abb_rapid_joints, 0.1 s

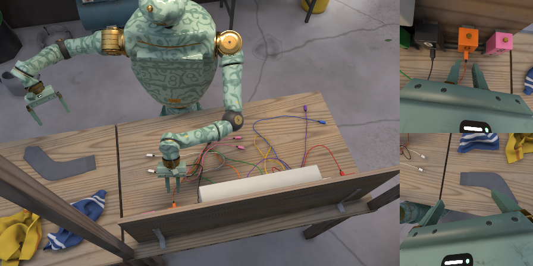R joints -28 60 60 116 130 -113 7, 341 -491 263, 42 30 -86, 58 -82 0, 110. L joints 65 10 -64 85 58 -108 99, 603 39 158, 58 4 -82, 9 -100 1, 28. Torso joints 347. Base. Camera 988 181 1320, -49 -4 -87, -6 100 -1
T_ROB_R: MoveAbsJ [-28.3,60.4,60.1,116.5,130.3,-113.0,6.8], vmax, fine, tool0;
T_ROB_R: g_MoveTo 110.0;
T_ROB_L: MoveAbsJ [64.6,10.2,-63.6,84.9,58.3,-108.1,98.7], vmax, fine, tool0;
T_ROB_L: g_MoveTo 27.7;
Set_torso [347.1];
Set_base [0.0,0.0,0.0];

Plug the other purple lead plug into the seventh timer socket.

T_ROB_R: MoveAbsJ [-28.4,60.4,60.2,116.5,130.2,-113.0,6.9], vmax, fine, tool0;
T_ROB_L: MoveAbsJ [66.6,20.0,-58.7,98.8,70.4,-107.3,82.2], vmax, fine, tool0;
T_ROB_L: g_MoveTo 33.7;
Set_base [0.1,0.0,0.0];
